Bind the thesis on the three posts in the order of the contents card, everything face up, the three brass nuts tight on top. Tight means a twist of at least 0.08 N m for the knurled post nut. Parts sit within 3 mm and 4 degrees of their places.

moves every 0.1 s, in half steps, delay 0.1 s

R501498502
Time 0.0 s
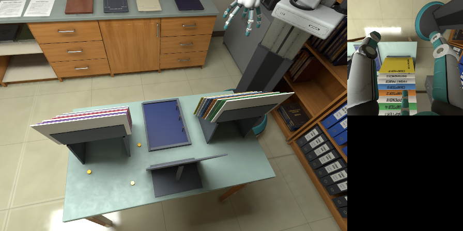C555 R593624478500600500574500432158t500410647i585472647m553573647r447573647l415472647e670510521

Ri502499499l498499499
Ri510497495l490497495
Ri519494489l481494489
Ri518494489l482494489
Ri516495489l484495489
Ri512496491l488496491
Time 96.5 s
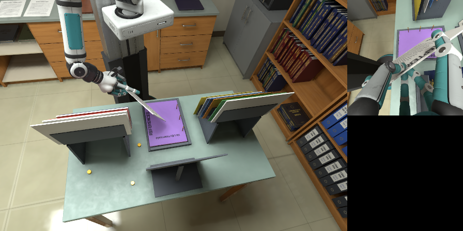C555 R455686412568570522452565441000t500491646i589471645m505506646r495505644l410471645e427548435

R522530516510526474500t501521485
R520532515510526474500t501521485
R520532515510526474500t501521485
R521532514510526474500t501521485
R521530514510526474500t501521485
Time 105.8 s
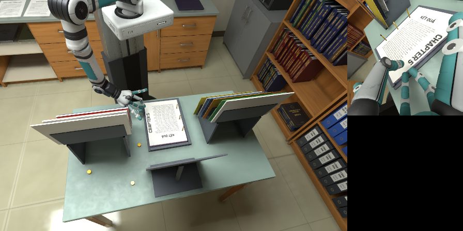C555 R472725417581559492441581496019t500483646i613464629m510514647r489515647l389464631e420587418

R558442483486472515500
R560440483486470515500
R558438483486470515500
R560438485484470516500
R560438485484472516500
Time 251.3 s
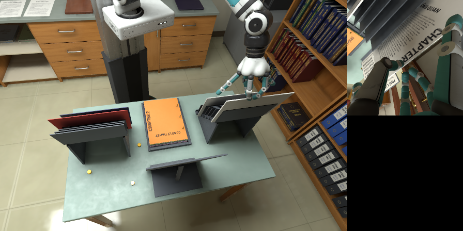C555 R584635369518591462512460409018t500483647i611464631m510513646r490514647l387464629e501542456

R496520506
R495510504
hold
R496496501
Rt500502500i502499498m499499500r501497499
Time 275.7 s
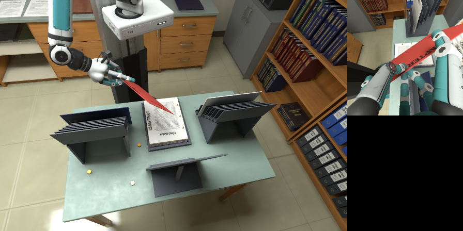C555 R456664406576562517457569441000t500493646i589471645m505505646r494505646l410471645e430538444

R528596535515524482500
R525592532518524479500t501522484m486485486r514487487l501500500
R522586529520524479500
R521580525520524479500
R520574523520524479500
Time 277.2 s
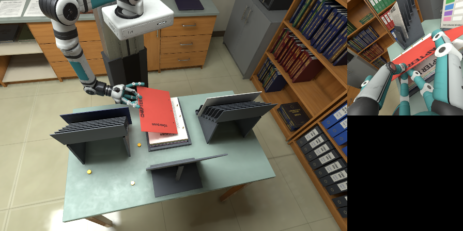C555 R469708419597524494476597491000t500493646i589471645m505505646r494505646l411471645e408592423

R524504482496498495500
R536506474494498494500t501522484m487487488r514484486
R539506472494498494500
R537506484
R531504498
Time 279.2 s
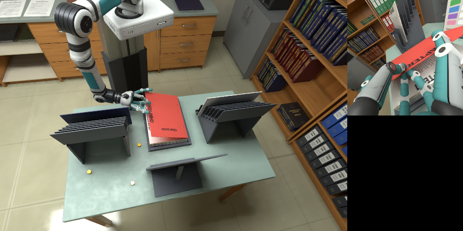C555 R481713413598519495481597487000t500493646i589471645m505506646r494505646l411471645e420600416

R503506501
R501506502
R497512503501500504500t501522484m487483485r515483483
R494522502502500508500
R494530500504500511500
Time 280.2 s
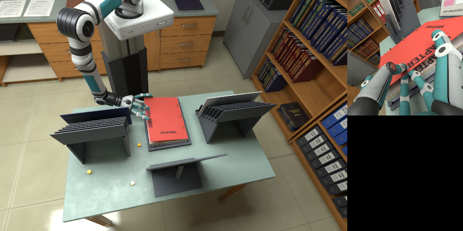C555 R479726413595532495468594492000t500493646i589471645m505505646r495505645l411471645e420604416

R501500502
hold
R501498502501500502500
R501498502501500508500
R501498502501500515500
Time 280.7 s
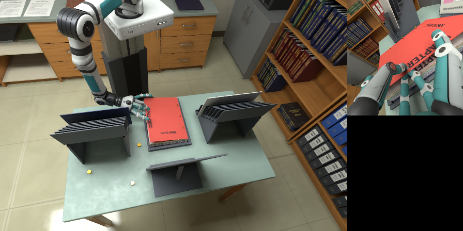C555 R479726413594533496466594493000t500493646i589471645m505505646r495505645l411471645e420604416

R501496502500500519500
R501496502500500521500t501520486m486483485r516482482
R501496502500500521500
R503498501500500521500
R503498501500500521500
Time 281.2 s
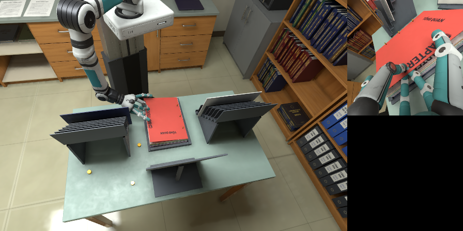C555 R479726413587549496451587493000t500494645i589471645m506506647r495506646l411471645e424594415

R501498502501500516500t501515490m489486488r512485486
Rt500505497m496495496r504494496
Rt500499500m500499500r500499500
R499498503499500503500m500500499r500500499
Rt500499500m500500499
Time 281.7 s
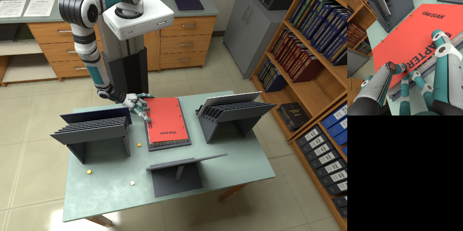C555 R479726413582557496443582494003t500492646i589471645m507508648r493508647l411471645e428589415

R501498502500500500500t500499500m500500499r500500499
Rt500497500i502499499m502501499r499501499l498500499
R501498502t500491500i509497495m504505499r497505499l491497495
Rt500490500i513496493m504506498r496506499l487496493
Rt500494501i517494489m503505499r497505500l483495490
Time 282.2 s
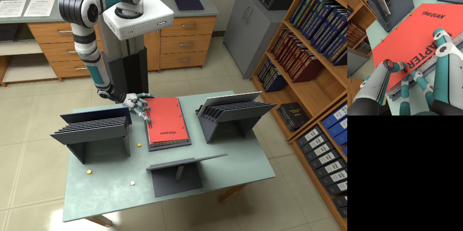C555 R479726413582557496443582494015t500484645i596469641m510513646r491512646l404469641e428589415

Ri514495490m501502500r499502501
Ri510497493m500500501l490497492
Ri506498495l494498494
Rt500501500m499498500
Rl497499497
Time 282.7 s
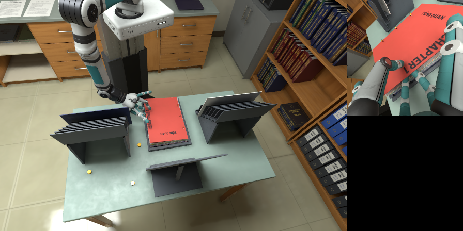C555 R479726413582557496443582494020t500483647i612464630m511515647r489514647l389464630e428589415

hold
Ri501500499
R497498503
R484498509m499498500
R468496517
R459494522
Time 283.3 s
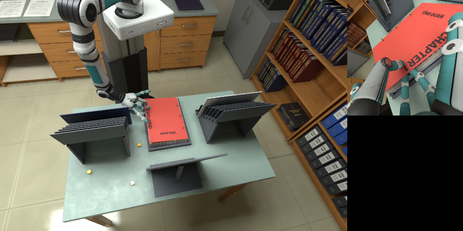C555 R476726414582557496443582494018t500483646i613464629m510514647r490514647l387464629e424588416

R461490521m500499499
R476476516m501501500
R493460511499498503500
R513454502496492506500
R532454496494484508500
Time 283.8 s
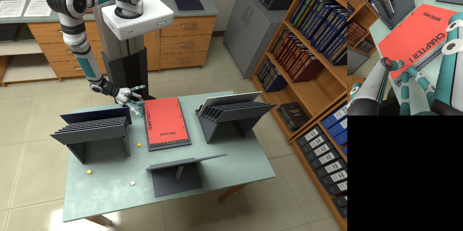C555 R471719418581559497441581491018t500483646i613464629m510513647r490515647l387464629e420580419

R547452491492476513500
R556448486489472516500
R562446484485470518500
R565446485485468518500
R565446487485470518500
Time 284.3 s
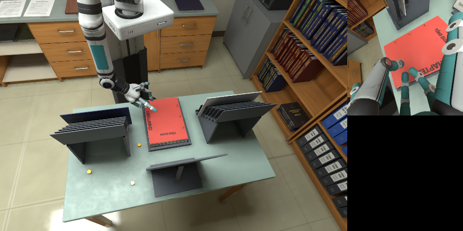C555 R486706414570571509435569467018t500483646i613464629m510514647r490515647l387464629e444560422

R565446485485470518500
R567446487483470518500
R569446486483472518500
R570448488483472518500
R570450488480472517500
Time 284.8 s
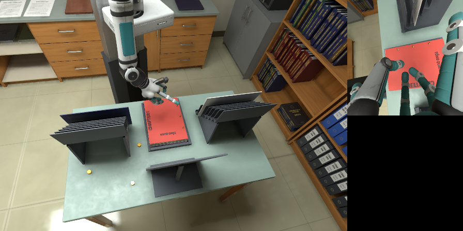C555 R504692410553584514437550440018t500483646i613464629m510514647r490515647l387464629e465543434

R572452489480472517500
R572452489480474517500
R572454489478474516500
R573454491475474514500
R575456490475474514500
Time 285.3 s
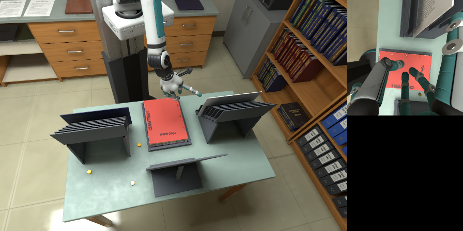C555 R524680406536593507449526418018t500483646i613464629m510514647r490515647l387464629e478534449

R575458492477474512500
R575458492476474510500
R573460493474474511500
R575460492474472511500
R575460492474472511500
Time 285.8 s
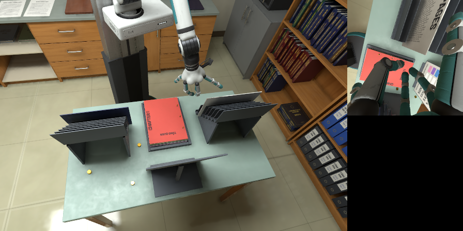C555 R544670403525597493470500404018t500483646i613464629m510514647r490515647l387464629e486531459

R575462490473474509500
R573462491473474509500
R573464491474474511500
R573464493474474511500
R572466494473476509500
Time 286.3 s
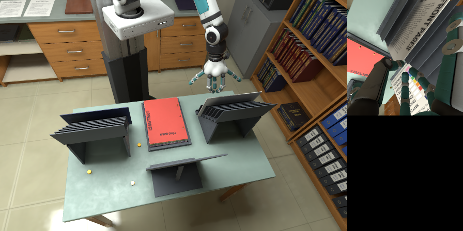C555 R565660400519595475496475403018t500483646i613464629m510514647r490515647l387464629e494533465

R565468493475476508500
R553474493479480507500
R534480495485488505500
R516490499492494502500
hold
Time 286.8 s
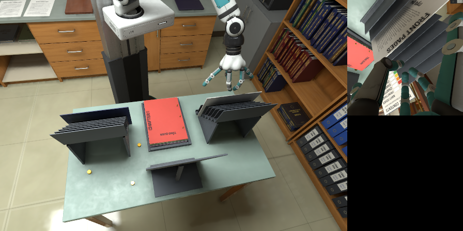C555 R578654398518591462512460409018t500483646i613464629m510514647r490515647l387464629e499535467

hold
hold
hold
R496496499
R493496498
R492498501
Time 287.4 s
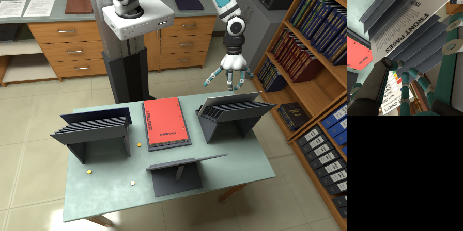C555 R578654398518591462512460409018t500483646i613464629m510514647r490515647l387464629e499535467

hold
R496498501
hold
R496500501
R496514506
R495532510
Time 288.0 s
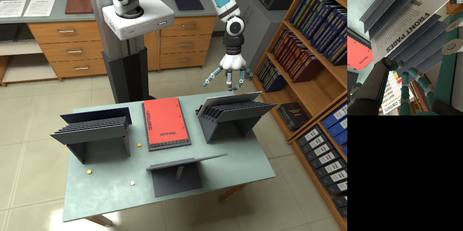C555 R578655398518591462512460409018t500483646i613464629m510514647r490515647l387464629e499535467

R494546515
R495554516
R494556513
R494550508
R496540508
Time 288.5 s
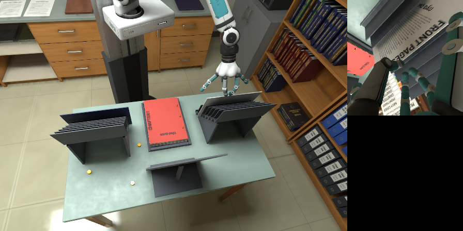C555 R577668401518591462512460409018t500483646i613464629m510514647r490515647l387464629e504539465

R496532508
R496524508
R496520506
R495510504
hold
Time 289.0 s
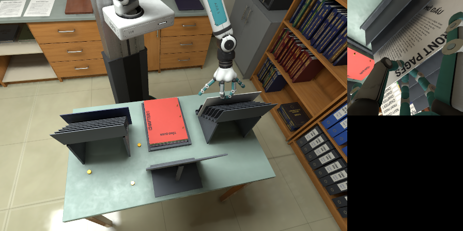C555 R577676403518591462512460409018t500483646i613464629m510514647r490515647l387464629e508543463

R496498501
Rt500501500m499499500r501499500
Rt500505500m497496500r503496500
Rr503496500
Rt500505500m496495500r503495500
Rt500505500m496495499r503495499
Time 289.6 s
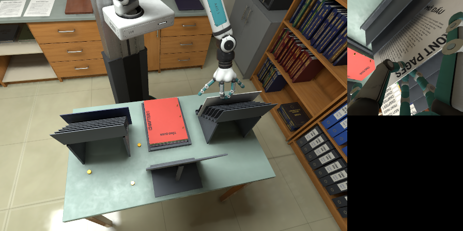C555 R577677403518591462512460409009t500488647i613464629m508510647r492511647l387464629e508543463

Rt500505500m496495499r503495499
Rt500500499m496495501
Rt500508495i498500502m494493495r505493495l501500502
Rt500516489i494502505m490487489r510487490l503501503
Rt500523484m487482483r514483485l506502505
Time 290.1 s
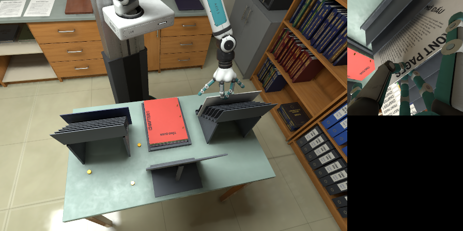C555 R576677403518591462512460409002t500491646i611464631m506507648r493508647l388464630e508543463

Ri494502505m487483484r513484486l506502505
Rt500520486i494502505r513483486l506502505
Ri494502505l506502505
Ri494502504l506502504
Ri494502504l506502504
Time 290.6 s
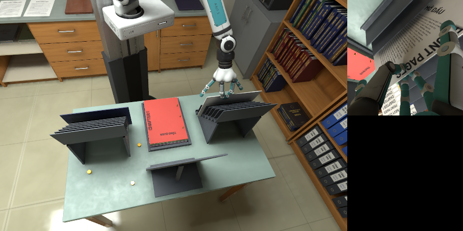C555 R576677403518591463512460409001t500493645i602467638m506507647r494508646l397467637e508543463

Ri493502504l506502504
Ri493502504l507502504
R498496501i494502503l507502504
Ri495502503l507502504
R497496499i495501502l506502503
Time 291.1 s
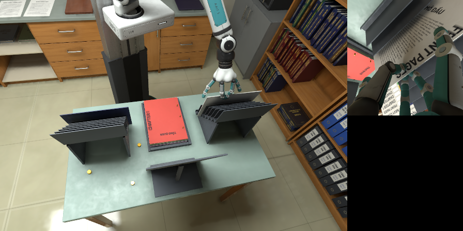C555 R577677403518591463512460409001t500493645i593470643m506507647r494508646l406470643e508543463

R497496499
hold
hold
R498476494506500500500
R498450488513498502500
R491420480518498503500
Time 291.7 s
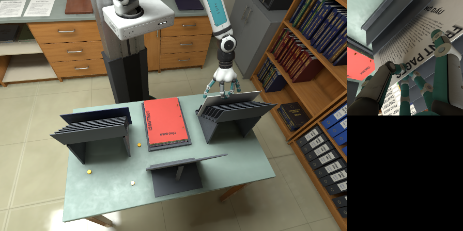C555 R577674402518592466513463408001t500493645i589471645m506507647r494508646l411471645e506541463

R482402476520498504500t500519487m486483484
R471392476515498501500
R462394474
R455398477
R452408482502502499500
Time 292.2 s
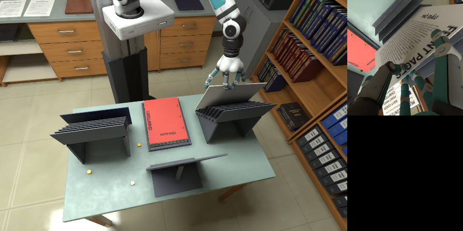C555 R571648396516596477515474404000t500493645i589471645m506507647r495507646l411471645e492531466

R446432496510508499500
R439460513516512497500
R431482529523518494500m485485486r512485487
R424494539528522495500
R419500541530522495500
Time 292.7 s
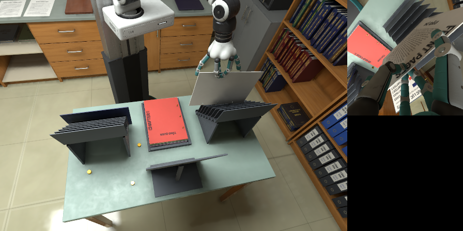C555 R555636399518598489504488401000t500492646i589471645m506505646r495506645l411471645e480524471

R419504541532524494500
R419508541531524492500
R419510541531522492500
R419510537530522490500t501520485m485486486
R421512534532522489500
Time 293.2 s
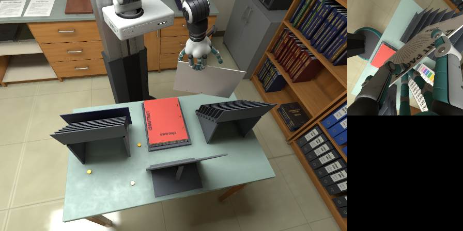C555 R536638410523597509484513402000t500492646i589471645m506505646r495506645l411471645e472521473

R419514530530524488500
R422516525527524485500
R425518522526524483500
R428520517526524483500t501521485r512487489
R430526512524524482500
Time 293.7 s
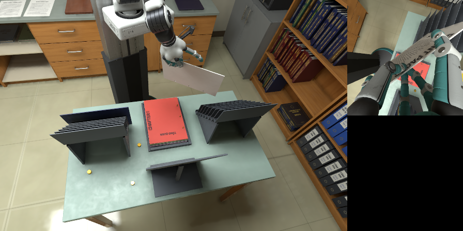C555 R517642418540588527468541415000t500492646i589471645m505505646r495505645l411471645e464520473

R434534509521524481500
R437542506518526479500
R440550503518526477500t501521485m486487487r512486488
R443556500516526478500
R447562498516528478500t501521485
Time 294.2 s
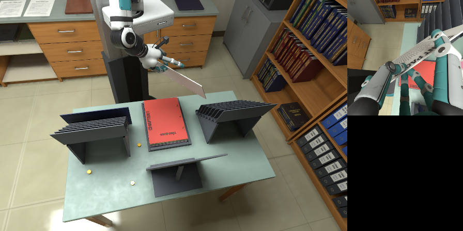C555 R499653421565570530459565436000t500492646i589471645m505506646r494505645l411471645e454526456

R451568499516528478500t501521485m487484487
R453574498513528477500t501521484m488484486
R453576498513528477500t501521484
R454578500514528479500t501522484
R456580502514528479500t501522484
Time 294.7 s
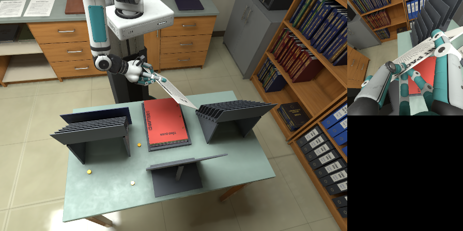C555 R486673419584550519461581457000t500492646i589471645m505505646r494505645l411471645e438546433

R458580501514528479500t501522484
R458580501514528479500t501522484
R458578501512530479500t501522484
R461578502512530479500t501522484
R465574501512528479500t501522484
